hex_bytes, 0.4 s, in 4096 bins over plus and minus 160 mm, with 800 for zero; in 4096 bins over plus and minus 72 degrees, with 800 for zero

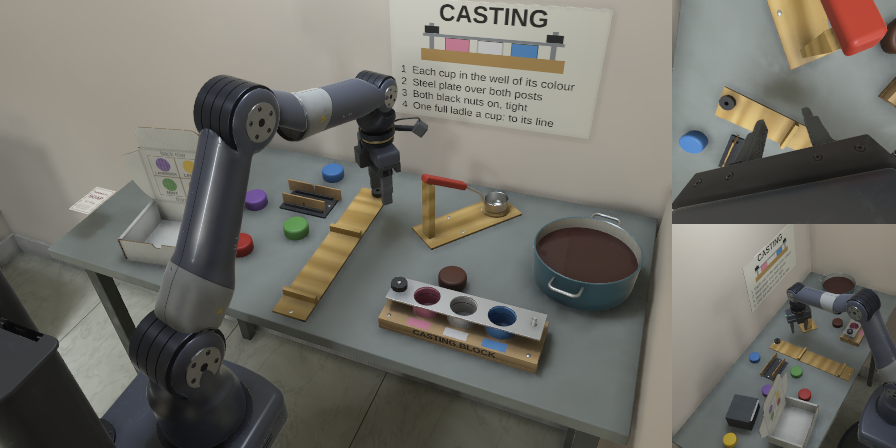R 21 722 999, 1 100 1, 33 0 -94, 52. Base. Camera 824, -6 62 78, 99 10 0

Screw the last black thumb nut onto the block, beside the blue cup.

94543D8A87FA80141A871800800800
